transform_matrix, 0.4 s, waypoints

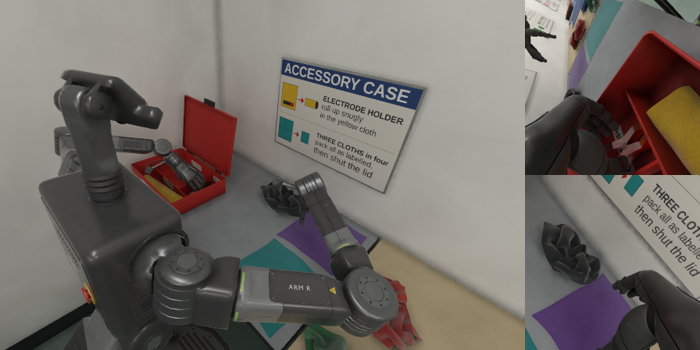R 536 -166 971, 9 3 -100, 93 34 9, 96, tips 15 -12 123, 21 104 125, 4 107 125, -12 107 122, -27 101 104. L 414 342 860, 39 1 -92, -3 100 0, 36, tips 15 -20 125, 21 -71 125, 4 -71 125, -13 -72 121, -28 -74 110. Base. Camera -92 -482 1559, 64 54 -55, 67 -74 5
right matrix: -0.346 0.934 0.091 0.536 0.938 0.345 0.028 -0.166 -0.006 0.095 -0.995 0.971; gripper: 0.096; thumb: 0.015 -0.012 0.123; index: 0.021 0.104 0.125; middle: 0.004 0.107 0.125; ring: -0.012 0.107 0.122; little: -0.027 0.101 0.104
left matrix: -0.920 -0.026 0.390 0.414 -0.025 1.000 0.009 0.342 -0.391 -0.002 -0.921 0.860; gripper: 0.036; thumb: 0.015 -0.020 0.125; index: 0.021 -0.071 0.125; middle: 0.004 -0.071 0.125; ring: -0.013 -0.072 0.121; little: -0.028 -0.074 0.110
base: 0.000 0.000 0.000

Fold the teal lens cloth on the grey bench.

right matrix: -0.346 0.934 0.091 0.536 0.938 0.345 0.028 -0.166 -0.005 0.095 -0.995 0.971; index: 0.021 0.106 0.124; little: -0.028 0.105 0.102
left matrix: -0.921 -0.026 0.389 0.414 -0.024 1.000 0.008 0.343 -0.389 -0.002 -0.921 0.910; gripper: 0.034; thumb: 0.015 -0.022 0.125; little: -0.027 -0.074 0.110
